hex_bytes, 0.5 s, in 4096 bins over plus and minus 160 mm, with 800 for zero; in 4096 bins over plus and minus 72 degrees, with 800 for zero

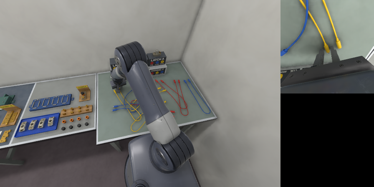R -173 731 565, -11 97 23, -91 -1 -41, 24. Base. Camera 753, 0 82 57, 100 0 0

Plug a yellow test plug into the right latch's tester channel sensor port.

8177FA8608077F77FEFF5800800800
